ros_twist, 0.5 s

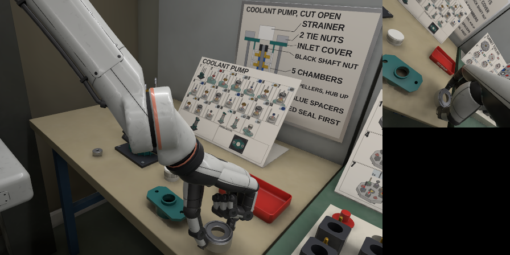R 395 -489 51, -3 -21 -98, 99 -14 0, 33, tips 22 29 176, 21 104 177, 9 62 91, -14 58 81, -31 59 73. Base. Camera 46 -711 457, 68 61 -41, 69 -72 7

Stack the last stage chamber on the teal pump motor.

twist: {linear: {x: 0.048, y: 0.147, z: 0.128}, angular: {x: 0.00, y: 0.00, z: -0.04}}
gripper: {position: 0.018}
thumb: {thumb_x: 0.000, thumb_y: 0.000, thumb_z: 0.000}
index: {index_x: 0.000, index_y: 0.000, index_z: 0.000}
middle: {middle_x: 0.000, middle_y: 0.002, middle_z: -0.001}
ring: {ring_x: 0.000, ring_y: 0.003, ring_z: -0.001}
little: {little_x: 0.000, little_y: 0.000, little_z: 0.000}
cmd_vel: {linear: {x: 0.000, y: 0.000}, angular: {z: 0.000}}
